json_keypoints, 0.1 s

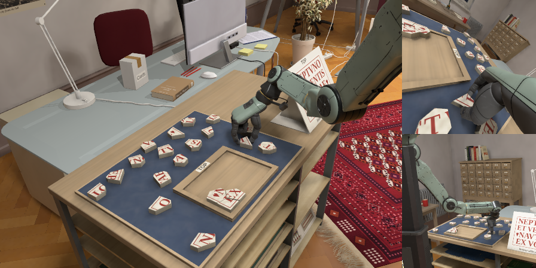R 473 -392 36, 0 0 -100, 93 36 0, 15, tips 20 32 148, 21 81 150, 8 52 82, -13 48 73. Base. Camera 276 681 777, 27 -79 -55, -96 -29 -5
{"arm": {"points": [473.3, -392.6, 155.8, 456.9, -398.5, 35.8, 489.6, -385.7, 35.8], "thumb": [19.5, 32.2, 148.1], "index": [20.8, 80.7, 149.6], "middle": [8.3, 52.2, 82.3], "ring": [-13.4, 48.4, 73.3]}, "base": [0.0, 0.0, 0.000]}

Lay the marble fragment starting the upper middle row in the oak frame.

{"arm": {"points": [473.4, -392.7, 162.6, 463.8, -396.0, 42.6, 482.7, -388.6, 42.6], "thumb": [21.4, 48.6, 144.1], "index": [23.2, 64.7, 145.5], "middle": [8.2, 52.4, 79.5], "ring": [-13.4, 49.4, 71.0]}}
